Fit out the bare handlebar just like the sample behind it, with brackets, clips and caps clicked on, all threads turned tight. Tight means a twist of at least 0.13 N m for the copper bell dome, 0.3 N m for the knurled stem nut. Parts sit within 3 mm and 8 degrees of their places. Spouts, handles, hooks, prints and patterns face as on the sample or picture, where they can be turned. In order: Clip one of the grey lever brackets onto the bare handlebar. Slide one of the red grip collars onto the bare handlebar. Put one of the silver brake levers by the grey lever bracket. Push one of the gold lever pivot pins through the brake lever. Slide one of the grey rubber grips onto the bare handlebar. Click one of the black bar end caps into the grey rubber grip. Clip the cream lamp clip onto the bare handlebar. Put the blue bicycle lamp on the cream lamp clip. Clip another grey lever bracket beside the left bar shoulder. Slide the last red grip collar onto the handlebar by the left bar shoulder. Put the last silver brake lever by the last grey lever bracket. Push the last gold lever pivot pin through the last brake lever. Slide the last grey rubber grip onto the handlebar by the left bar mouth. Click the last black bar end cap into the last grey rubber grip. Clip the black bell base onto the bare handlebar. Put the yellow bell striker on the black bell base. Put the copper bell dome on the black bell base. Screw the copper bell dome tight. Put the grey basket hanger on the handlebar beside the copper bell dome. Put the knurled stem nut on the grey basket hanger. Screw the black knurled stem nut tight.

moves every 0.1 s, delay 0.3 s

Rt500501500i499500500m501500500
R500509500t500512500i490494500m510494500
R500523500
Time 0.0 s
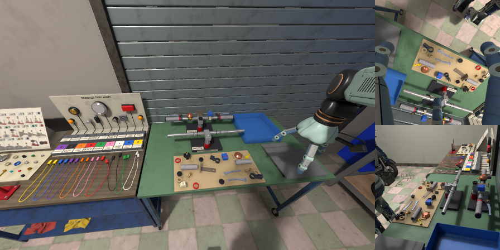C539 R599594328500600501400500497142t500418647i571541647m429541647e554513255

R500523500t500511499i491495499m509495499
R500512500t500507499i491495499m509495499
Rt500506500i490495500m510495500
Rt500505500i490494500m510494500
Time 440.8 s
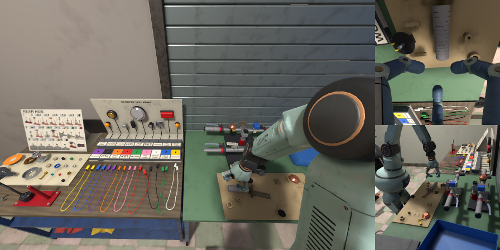C539 R558661333491599506443500418045t500469633i526516633m474515633e556525285

R500511500
hold
hold
hold
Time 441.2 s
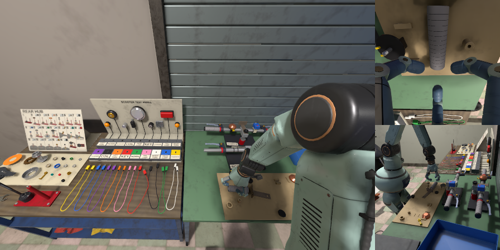C539 R558669332492600505446500416045t500469633i526516633m474515633e556529291

hold
hold
R496511502500500499500
R495515503
R497509503
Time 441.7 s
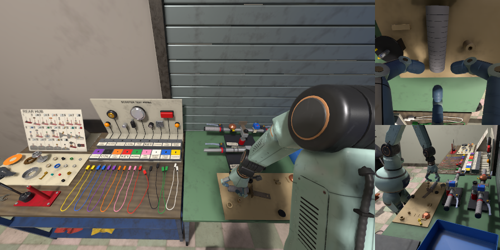C539 R558671332493600505445500416045t500469633i526516633m474515633e556530292

hold
hold
hold
hold
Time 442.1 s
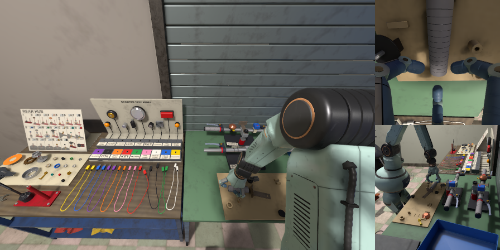C539 R557675333493600505445500416045t500469633i526516633m474515633e556533295

R500507500t500503500i496497500m505497500
R499508500
Rt500505500i496497500
Rt500503500i498499500m501499500
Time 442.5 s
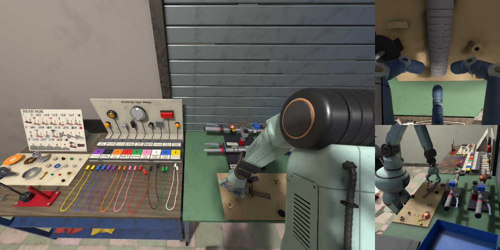C539 R557675333493600505445501416045t500469633i526516633m474515633e556533296

Rt500504498i495498498m505497497
Rt500503500i498499500m502499500
R500501500499501500500t500500499i498499499m502499499
R500508500497502499500t500498500i501500500m499501500
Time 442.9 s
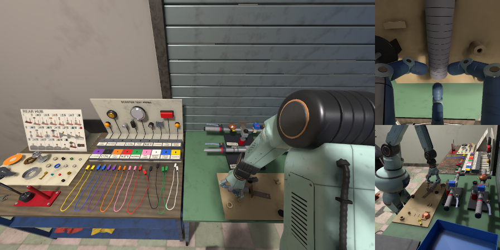C539 R557677333493600505445501416035t500474633i522513632m478513633e556534297

R500514500496502499500t500495500i504502500m495503500
R499512500t500494501i506503501m493504501
Ri506502501
Ri504502501
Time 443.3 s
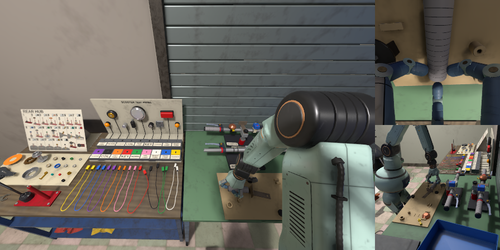C539 R557678333494600503444499417031t500475631i520513631m481511632e556535299

hold
Rt500503500i496498500m504497500
Rm504497500
Rm504497500
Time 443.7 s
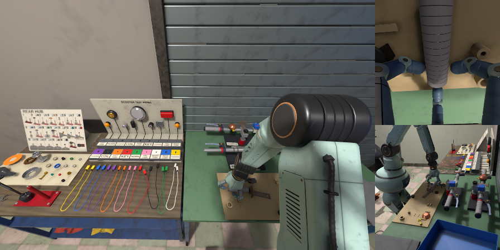C539 R557681333494600501443498418045t500469632i527515632m474515633e556538301

Rt500505500i496498500m503498500
Rt500504499i495497498m505498498
Rt500509496i489493493m511494493
Rt500512493i484490488m516491488
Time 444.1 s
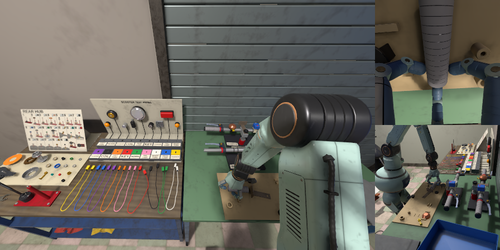C539 R557681333494600501443498418037t500472632i523513632m478512633e556538301

Ri486490490m512493491
Rt500511495i489489493m507496497
Rt500508497i494490497m499501503
Rt500505499i498492499m496503505
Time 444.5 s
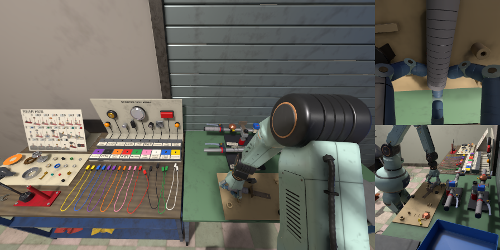C539 R557681333494600501443498418021t500477630i516513629m490506625e556538301

R496500500t500502499i501493500m494504504
R492500501t500501499i502494500m495504503
R489500501t500501499i502496500m495503502
R488500501t500501499i502497500m496502502
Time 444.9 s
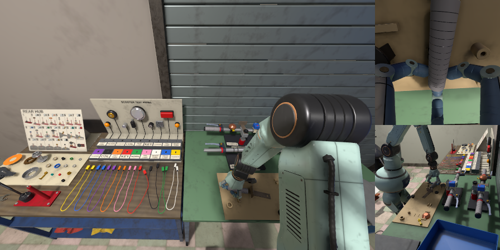C539 R556681333494600501443498418020t500478631i516513630m489506628e556537301

R491500500t500501500i501498501
Ri500499500m497501502
hold
Rt500501499m498501501
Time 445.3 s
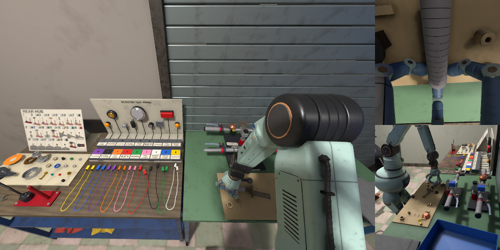C539 R552681333494600501443498418027t500476632i520512632m484509630e553538301

Ri499499499
Rt500501500i500499500m501500500
Rt500499500i501500500m500500499
Rt500497500i503501500m498501499
Rt500495500i504502500m496502500
